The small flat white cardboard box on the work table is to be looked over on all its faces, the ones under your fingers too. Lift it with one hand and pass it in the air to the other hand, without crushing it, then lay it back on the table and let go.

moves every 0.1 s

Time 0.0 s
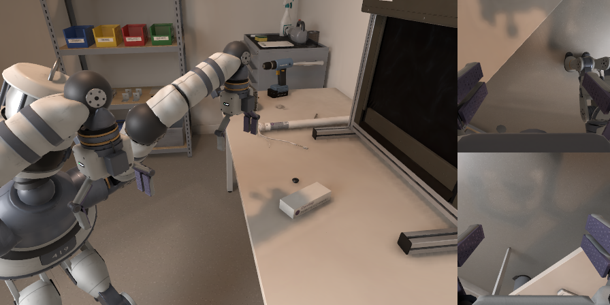C530 R446592362500600500563500578120e397565327 L505594435500600500437500422120e456564398

R500500500500500500468 L500500500500500500468
R503500499502502499500 L504502497500497499500
R509500498505504497500 L511505493500492498500
R515500496507507495500 L519509490500487496500
R520499495509509493500 L524511488500484494500
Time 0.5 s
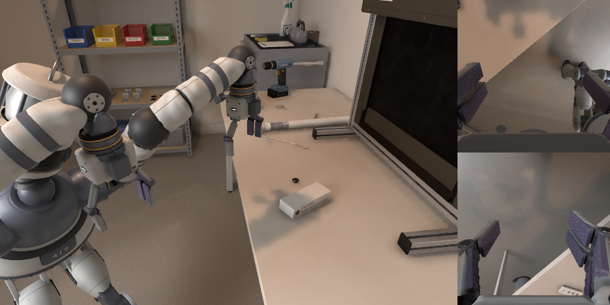C530 R451592361505600507569491572088e397566325 L511597432504600501448502414120e457566397

R521498494510510493500 L525513487499483494500
R522498494511511493500 L525513486499482494500
R523499494511511492500 L525514488499481493500e508515491
R523499493511510492500 L524514489500482493500e508517490
R522498493511510492500 L522515490500482493500
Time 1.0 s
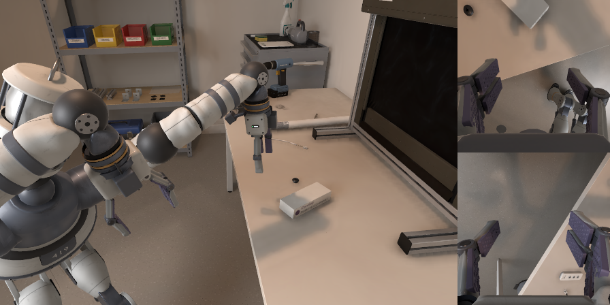C530 R462591358521595524578469554088e397570319 L524604425514599503479506402088e462573393

R522498493511511492500 L522516490499482493500
R523498493510511492500 L521517492499482493500
R523498493510511492500 L521518493500482494500
R523499494511510492500 L519519494500482494500
R523499494511510492500 L518519495499482494500
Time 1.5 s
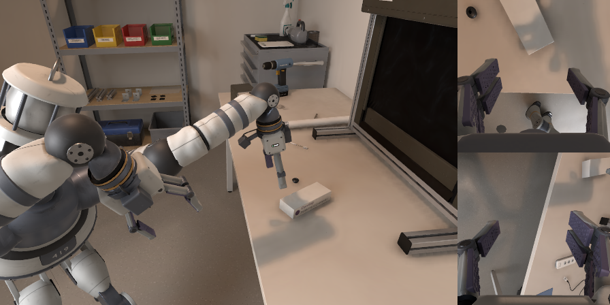C530 R475591354539585536581450530088e397574313 L534613421522597509514506401088e465581389

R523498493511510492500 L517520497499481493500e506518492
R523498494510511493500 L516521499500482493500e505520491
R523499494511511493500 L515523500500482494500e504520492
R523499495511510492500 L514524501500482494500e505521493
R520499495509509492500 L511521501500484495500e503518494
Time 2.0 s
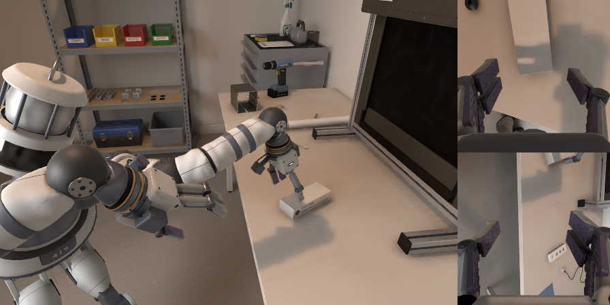C530 R487590351557571541577436504088e397579308 L543625421528595517546502411088e467591386

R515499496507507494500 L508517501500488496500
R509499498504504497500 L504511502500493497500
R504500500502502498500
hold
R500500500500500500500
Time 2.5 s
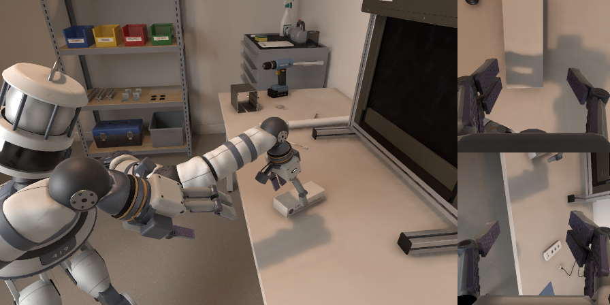C530 R490590350562566542574433496088e397581306 L544629421530594519554500416088e468595384

hold
R500500500
hold
L492500503499500502500
L479500509497499504500
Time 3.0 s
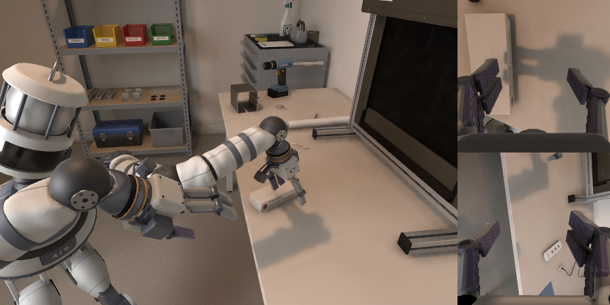C530 R490590350562567542574433497088e397581306 L542629422528594518554500416088e468594384

L471500513496499505500
L471499513496500505500e494494497
L479500509498500504500
hold
hold
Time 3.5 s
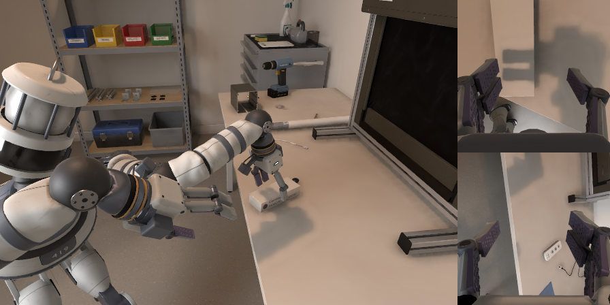C530 R490590350562567542574433497088e397581306 L532629427523596514554499416088e464592382

L500500500500500501500
hold
L494500502500500501500
L485500506499500502500
L480499507499499503500
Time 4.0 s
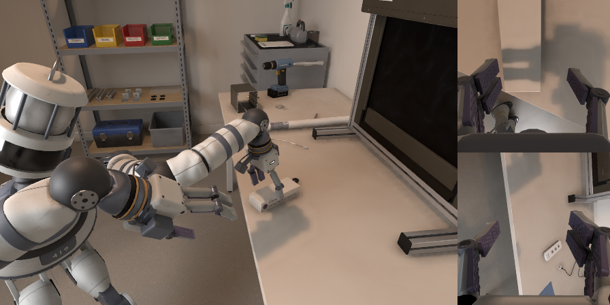C530 R490590350562567542574433497088e397581306 L528629428521597513554500416088e464591382

L481500507
L487500505500500502500
L494500502
hold
hold
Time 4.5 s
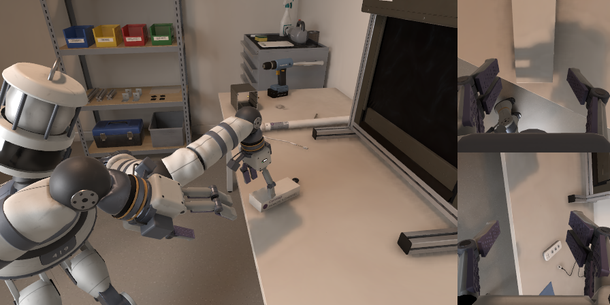C530 R490590350562567542574433497088e397581306 L523629430519597513555501416088e462590381

L501507501
L502515502
R500500500 L505523503e505514498
L506527503500500499500e507516499
L504522503
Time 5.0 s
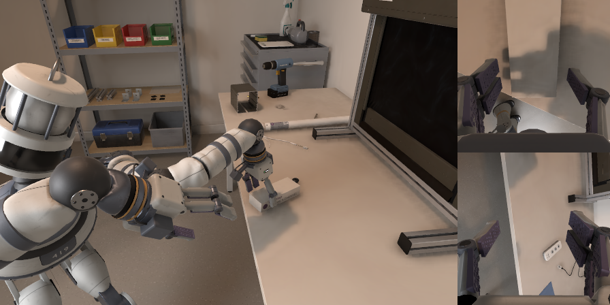C530 R490590350562567542574433497088e397581306 L525639431519597513555500416088e464595380

L502512502
L500505500
hold
L500500500
L500500500500500500470
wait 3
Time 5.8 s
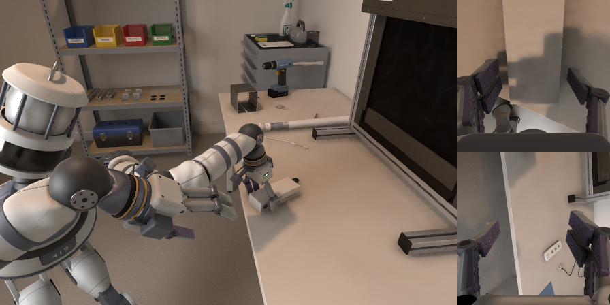C530 R490590350562567542574433497088e397581306 L525641431519597513555500416088e464596380

hold
hold
hold
L501500500500500500497
hold
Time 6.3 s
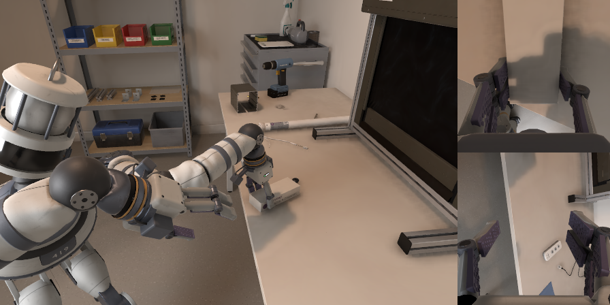C530 R490590350562567542574433497088e397581306 L525641431519597513555500416059e464596380

hold
hold
R502500501 L502488503
R503500501501501499500 L504477506500501500500
R505501502501502499500 L507476505501506498500
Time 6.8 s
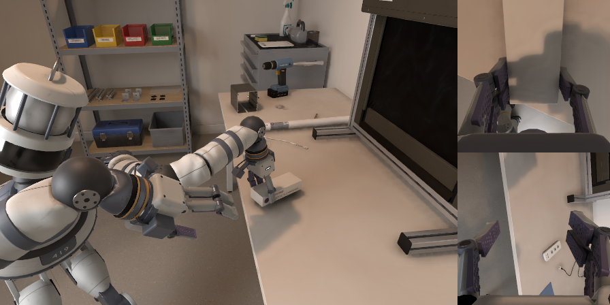C530 R491590350563566542574433495088e397581306 L527635433520597513553500415059e465593382

R506501501502502499500 L509482501503512495500e498494501
R506501502502502499500 L511487498504516494500
R506500502502502499500 L511489497505517494500
R506500502502503499500 L511489496505518494500
R506501501502503499500 L510490495504518494500
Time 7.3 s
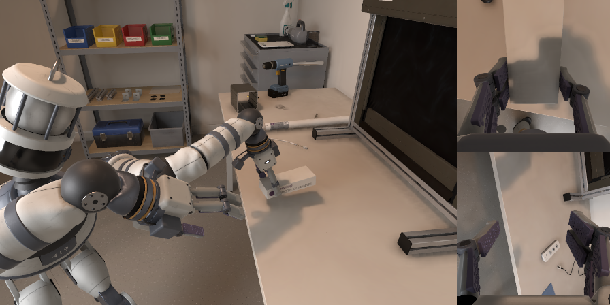C530 R494590351565563541572432490088e399582307 L532629431533594512526503403059e463590382

R506501500502502499500 L510491495504517494500
R506500500502502499500 L510491495505517494500e496497498
R505501500501502499500 L510491494505517494500e497499498
R505501501501502499500 L510490493505517493500e497497499
R505501501502502498500 L510490493504517493500e497496500
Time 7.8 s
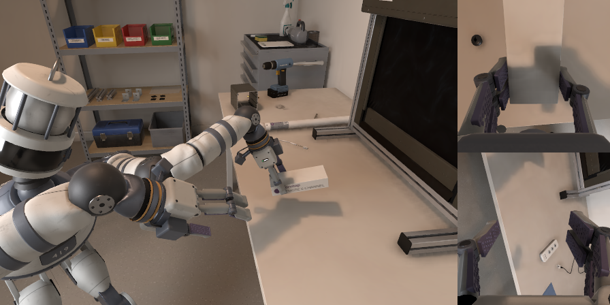C530 R497591351568561541571431485088e399582308 L538624428546588506494510401059e461588382

R505501500502502498500 L510491493504517494500
R505501500502502499500 L510492492505517494500
R505501500502502499500 L509492491505518494500
R505501500502502499500 L508492490504518494500
R505501499502503499500 L508492490504517494500
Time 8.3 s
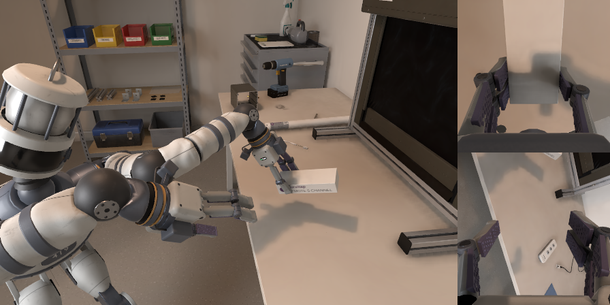C530 R500591351571558540569430480088e400583308 L543620423556583496464520409059e460584383

R505501500 L508492490504517494500
R504501500501502499500 L508492489505517494500e501498502
R505501499502502499500 L508493489504517494500e502499502
R505501499502502499500 L507493488504517494500
R504502499502502499500 L507493488504517494500
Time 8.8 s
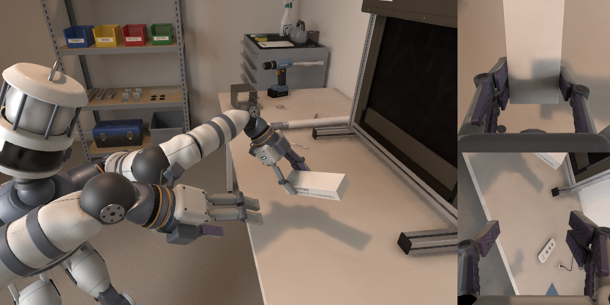C530 R503592351573556539567430476088e401584308 L547616418561578486442531424059e460582384

R504502499502503499500 L506493487504517494500
R505501499502503498500 L506494486504517494500
R504501500502502499500 L505494486504518494500
R504502499502502499500 L504494485504518494500e503499503
R504502499502502499500 L504493484504517494500
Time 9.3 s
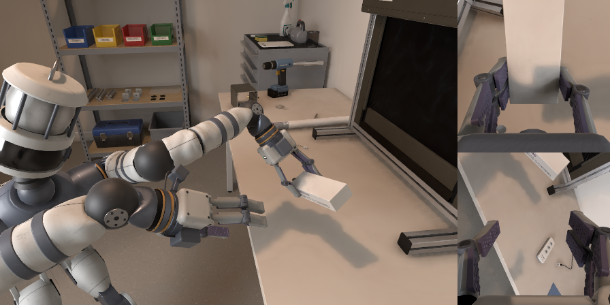C530 R505593351576553538564429470088e401585308 L550613410562573470424544452059e461580386

R505502499501502499500 L504494484504517494500
R504502499501502499500 L503495484504517494500
R504502499502502499500 L502495483504517494500
R504501499502502499500 L501495482504517494500
R505501499502502499500 L501495481504518494500
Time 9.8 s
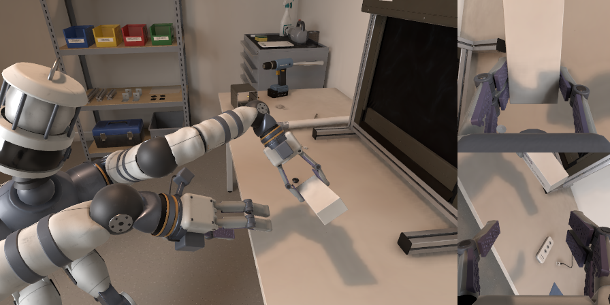C530 R507594350578551537562429466088e402585308 L551610401557569457419556482059e462579388

R504502500502502499500 L500495482504517494500e504501503
R504503499502503499500 L499495481504517494500
R504502499 L498496480504517494500
R504501499502502499500 L497496479504518494500
R504502500502502498500 L496496479504518494500
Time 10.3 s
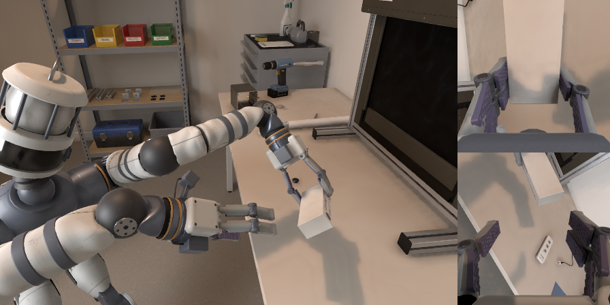C530 R510595350581548535559430460088e402586308 L550608390549568445425565513059e463579389

R504503500502502498500 L495496478504518494500
R504503499502502499500 L494496478504517494500
R505503499502502499500 L492497477504517495500e501504498
R505502499501502499500 L492497477503516495500
R504502500501502499500 L493498481503514496500
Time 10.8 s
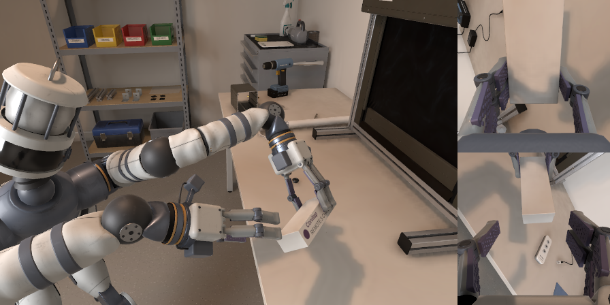C530 R512596349583545533556430456088e403587308 L546606378537568437440569540059e464580389

L494498486502510497500
R501501500501501500500 L496499493501505498500
hold
R500500500
L500500500499500500500
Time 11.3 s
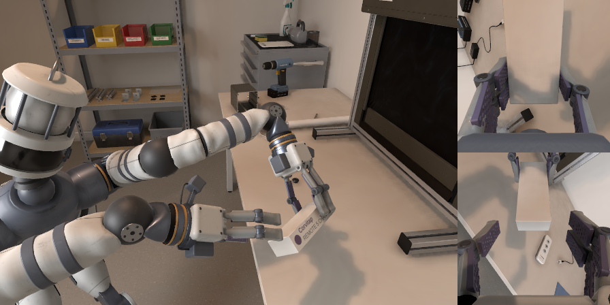C530 R512597349583545533555430455088e403587308 L545606375534568436444570545059e463580389

hold
R501501501
R508504504
R517508508500499500500
R526513512
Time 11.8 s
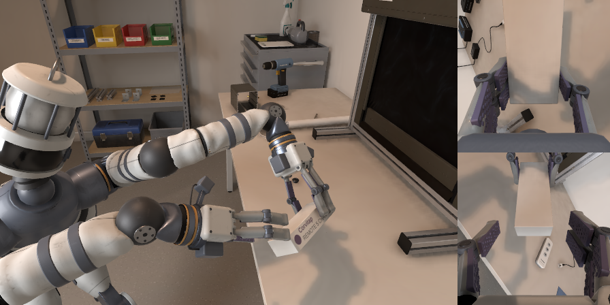C530 R517599352583545534556430455088e406589311 L545606375534568435445570544059e463580389

R529515512
R523513510
R514507506
R507502502 L500499500
hold
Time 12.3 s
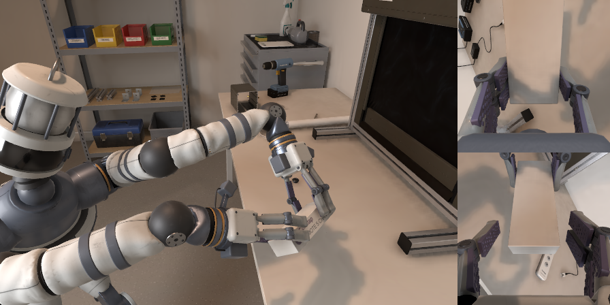C530 R526604355583545534556430455088e414595323 L545606375534568435444570544059e463580389

hold
R500500500499500500470
hold
R500500500500500500500
hold
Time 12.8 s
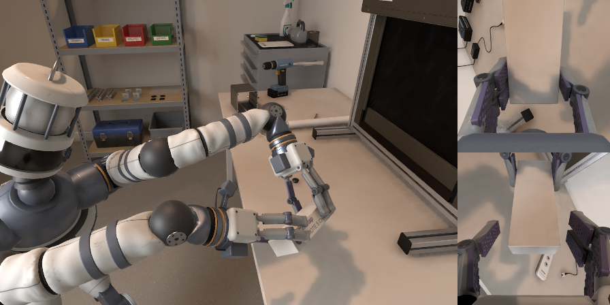C530 R526604355583545534556430456087e414594323 L545606375534568435445570544059e463580389

hold
hold
hold
R500500500500500500497
hold
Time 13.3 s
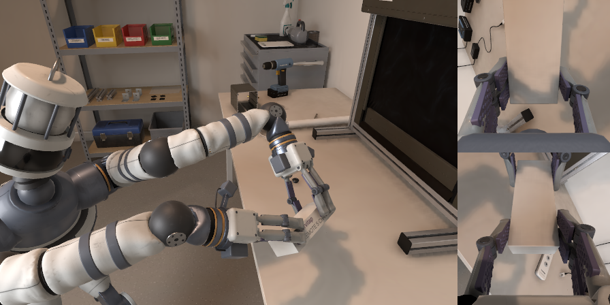C530 R526604355583545534556430456059e414595323 L545606375534568435445570544059e463580389

hold
R500500501500500500496 L500500500500500500529
R500500501500500500508
hold
hold
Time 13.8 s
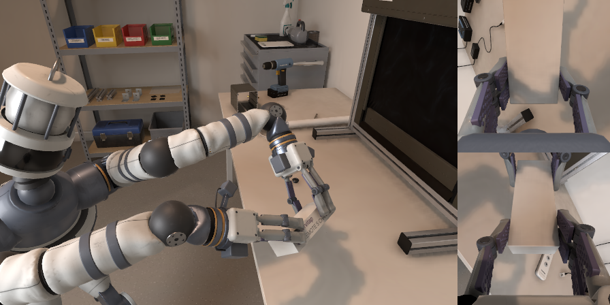C530 R526604355583545533556430456058e414594323 L545606375534568435445570545059e463580389

hold
hold
hold
hold
hold
hold
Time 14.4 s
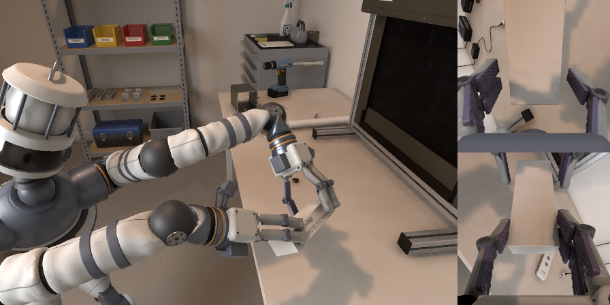C530 R526604355583545534556430456059e414594323 L545606375534568435445570544088e463580389

L498495505
L493487512
L489478521
L486472527
R499498500503501500500 L490477527498500500500
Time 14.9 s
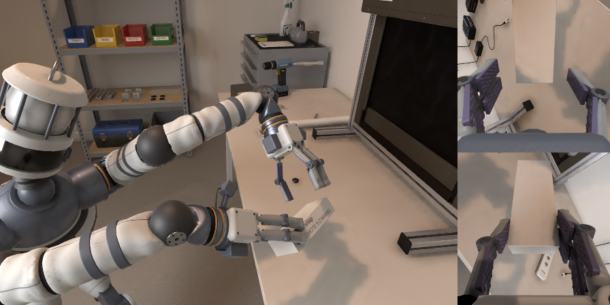C530 R526604355583545534556430455059e414595323 L540596384535567435445571544088e462574392

R499495501507502501500 L500488524494498500500e506493514
R499493501512502501500 L511499524489496500500e513498517
R500491502516502501500 L518504527485495500500e518500523
R499488503518503502500 L522506531483495499500e521502528
R498486503519504502500 L525509533482494499500
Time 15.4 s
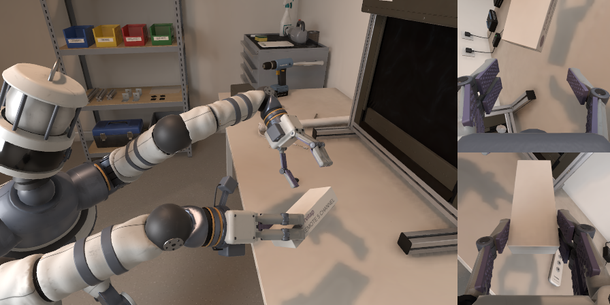C530 R526600356583539539555443439059e414595321 L547596397539553425443578525088e468573403

R498487503519503502500 L527512532482494499500
R499488502520503502500 L528513531482494498500
R499488502519503502500 L529514532482494498500e524519532
R499488503519503501500 L530514532482493499500e526527531
R499488503519503502500 L530515532482493499500e522527534
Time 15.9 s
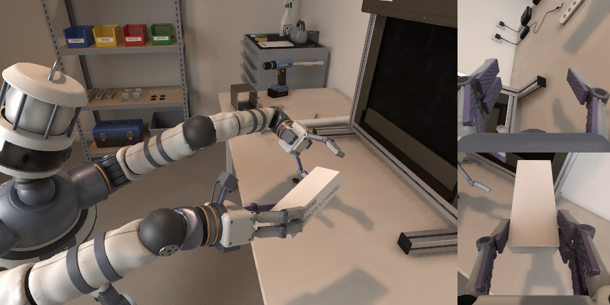C530 R525592358585525546551474418059e412596317 L564604415549523416443582489088e481581421

R498488503519503502500 L530515532482493499500e517526537
R498488502517503501500 L527513530484494499500
R499490501514502501500 L521510525486495499500
R499494501510501501500 L514506517491496499500
L507503508496497499500
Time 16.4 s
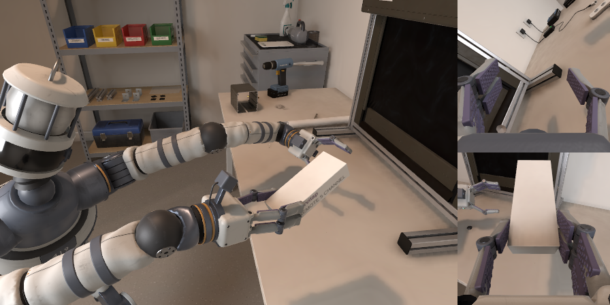C530 R524588359587515547548497412059e411597315 L575609428555502417446577466088e488593438

hold
L500500499
hold
R501505499500501501500
R503513497498503505500
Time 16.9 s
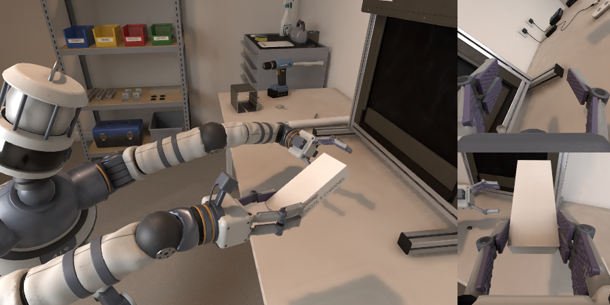C530 R524589358587517546547497412059e411597315 L575609428556502417447577465088e488593438

R505524494497505509500e499491505
R506534491496507512500
R507542490495508513500
R508545489495508514500
R507546490496508514500
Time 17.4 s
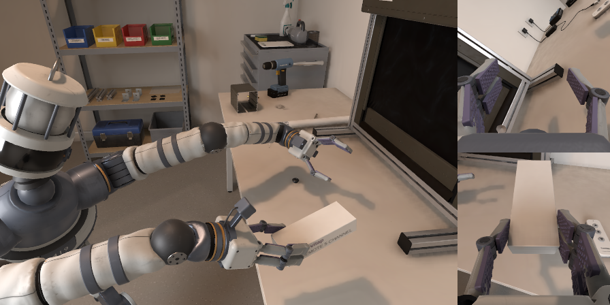C530 R528609353585540533536500407059e413595319 L575609428556502417447577465088e488593438

R506547491496508513500
R504549493495508512500
R503549495496507511500
R502542497497505508500
R501531498498503504500
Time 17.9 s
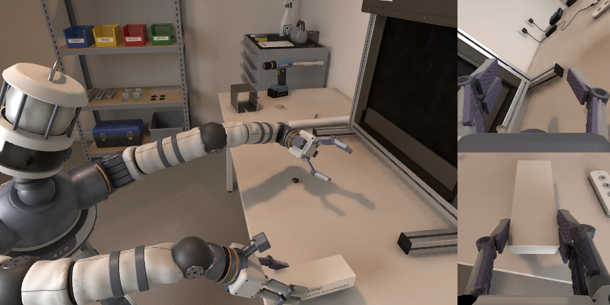C530 R530633350580557521525500403059e417601327 L575609428556502417447577465088e488593438

R500518499
hold
hold
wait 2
R500500500
R500502500
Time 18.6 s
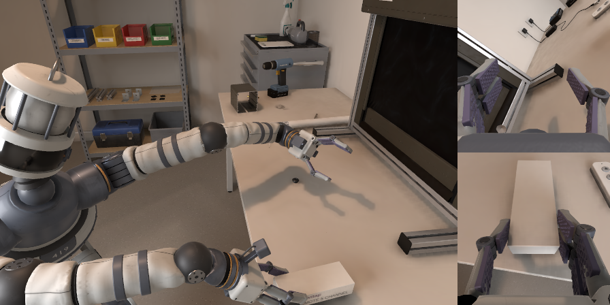C530 R530636350579557520525500403059e418603327 L575609428556502417447577465088e488593438

R500505500
R500506500
R500506500
R500505500
R500505500
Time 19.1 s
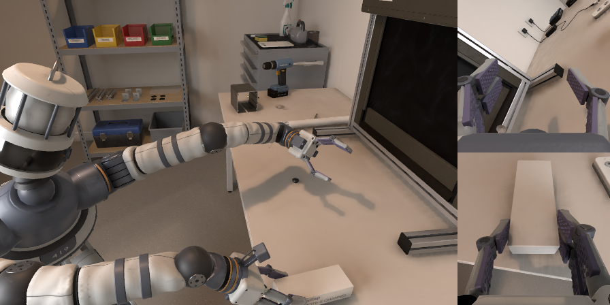C530 R530639350579557520525500403059e418604326 L575609428556502417447577465088e488593438

R500505500
R500500500
R500500500500500501500
hold
hold
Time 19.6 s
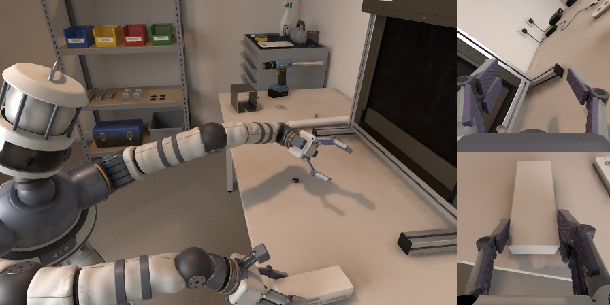C530 R530639350580557520525500403059e418604326 L575609428556502417447577465088e488593438

hold
hold
R500500500500500501529
hold
hold
hold
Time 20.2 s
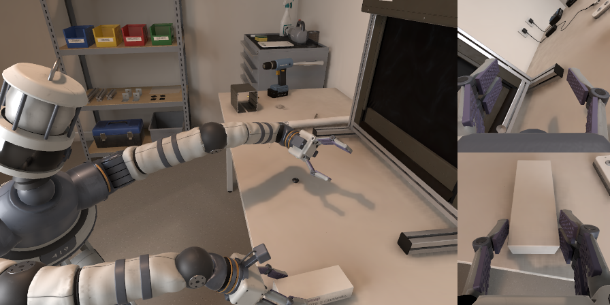C530 R530640350579558520525500403074e418604326 L575609428556502417447577465088e488593438

hold
hold
R499498500
R493492498
R485485496
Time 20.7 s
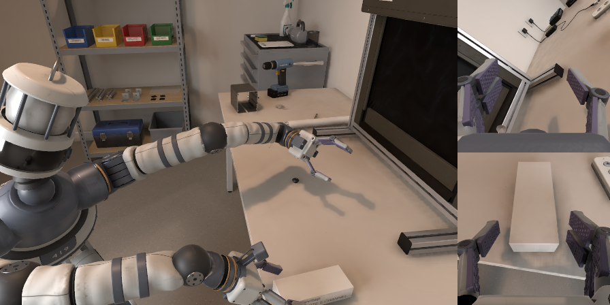C530 R528637350579558520524500403088e417603325 L575609428556502417447577465088e488593438

R478477494
R474470493
R475465493
R478464494
R482469496
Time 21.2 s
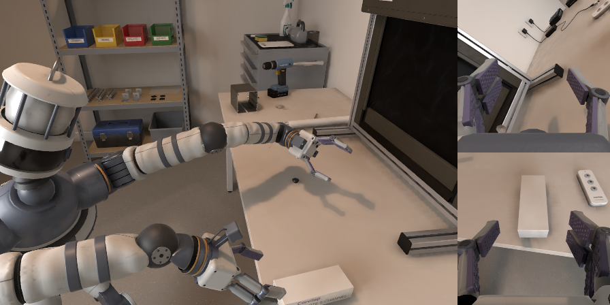C530 R516621347580557520524500403088e407587314 L575609428556502417447577465088e488593438

R486476497
R492487498
hold
hold
hold
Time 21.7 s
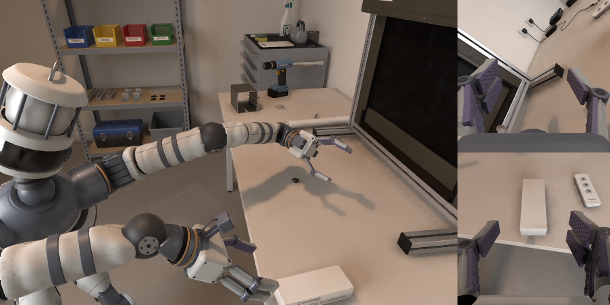C530 R513616346579558520524500403088e404583312 L575609428556502417447577465088e488593438

hold
hold
hold
hold
hold
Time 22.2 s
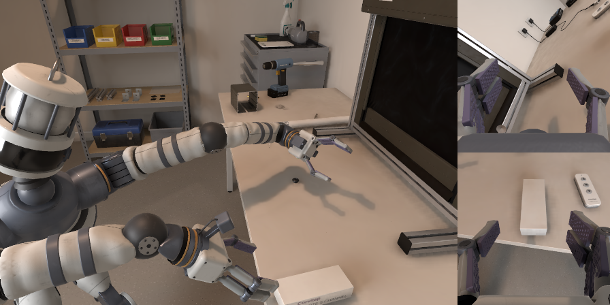C530 R513616346579558520525500403088e404583312 L575609428556502417447577465088e488593438

done
